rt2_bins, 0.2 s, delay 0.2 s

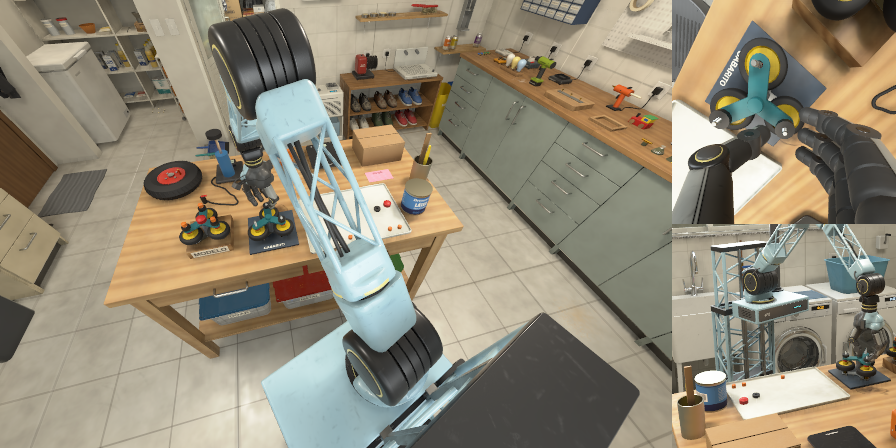R 751 -19 1008, 0 0 -100, 96 28 0, 36, tips 0 -31 176, 30 28 178, 0 29 178, -30 28 178. Camera 4 160 1711, 54 -37 -76, -56 -83 0

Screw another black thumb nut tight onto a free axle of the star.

0 129 128 128 128 128 204 194 128 128 128 128 128 128 128 128 128 128 128 128
